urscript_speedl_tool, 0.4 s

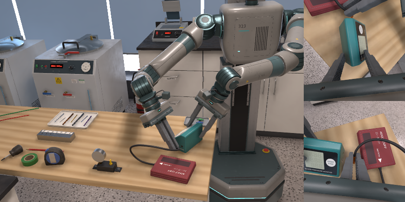R 33 681 958, 40 86 -31, -65 4 -76, 9. L 130 672 1053, -45 89 12, -67 -42 61, 57. Camera 1578, -3 45 89, 100 7 0

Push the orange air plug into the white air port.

speedl(in_tool([-0.001, -0.011, -0.003, -0.01, -0.01, 0.01]), a=5) # right
rq_move(255) # right
speedl(in_tool([0.000, 0.000, 0.000, 0.00, 0.00, 0.00]), a=5) # left
rq_move(159) # left
